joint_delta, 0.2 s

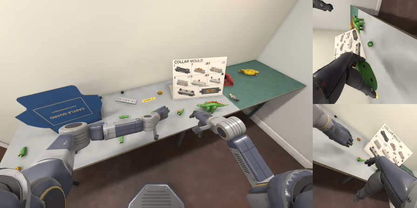R joints 88 36 -95 122 28 -72 16, 432 -220 982, 8 2 -100, 98 17 9, 96, tips 15 -12 123, 24 105 124, 6 106 125, -10 40 68, -21 39 61. L joints 21 54 -101 78 1 -40 14, 575 -19 889, 66 24 -71, -35 94 -1, 96, tips 14 13 123, 22 -102 125, 4 -97 126, -13 -99 122, -28 -97 106. Torso joints 670. Base. Head 0 49. Camera 112 -1 1528, 66 0 -75, 0 -100 0

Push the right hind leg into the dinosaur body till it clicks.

R492499502500494496505500t500500500i500500500m500500500r500500499l500500498 L505500499501500503500486t501465505i498514503m501511500r500505500l500500500 B502509520 E501500
